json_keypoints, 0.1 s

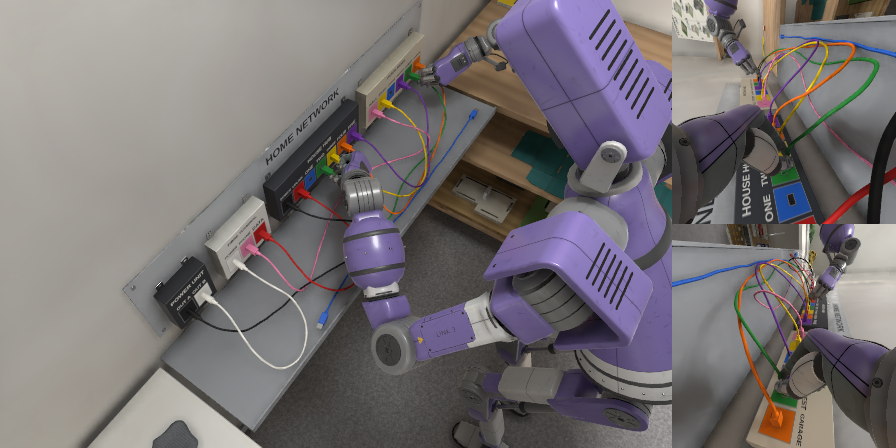R 587 -375 116, 79 0 -61, 0 100 0, 0, tips 15 39 124, 16 55 126, 6 44 66, -10 41 58. L 590 23 116, 79 -1 -61, 1 100 0, 0, tips 15 -38 124, 16 -54 125, 6 -44 68, -10 -41 59. Base. Camera 102 661 1077, 35 -45 -82, -82 -58 -3
{"right": {"points": [492.1, -375.0, 189.3, 587.0, -384.9, 115.8, 586.9, -364.9, 115.7], "thumb": [15.0, 39.0, 124.4], "index": [16.1, 55.2, 125.8], "middle": [6.3, 43.8, 66.3], "ring": [-10.0, 41.0, 58.1]}, "left": {"points": [495.0, 23.9, 190.3, 589.8, 33.2, 116.5, 589.6, 13.2, 116.5], "thumb": [15.1, -38.3, 124.3], "index": [16.2, -54.4, 125.4], "middle": [6.1, -43.5, 67.8], "ring": [-9.7, -40.9, 59.4]}, "base": [0.0, 0.0, 0.000]}

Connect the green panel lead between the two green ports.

{"right": {"points": [492.4, -375.0, 189.2, 587.3, -385.0, 115.7, 587.3, -365.0, 115.7], "thumb": [15.9, 51.9, 119.5], "index": [18.2, 42.2, 120.9], "middle": [6.3, 43.7, 63.9], "ring": [-10.0, 41.4, 57.3]}, "left": {"points": [495.3, 23.8, 190.2, 590.0, 33.1, 116.5, 589.9, 13.1, 116.5], "thumb": [16.1, -50.1, 120.4], "index": [18.3, -42.2, 120.5], "middle": [6.1, -43.5, 65.2], "ring": [-9.7, -41.8, 57.0]}, "base": [0.1, 0.0, 0.000]}
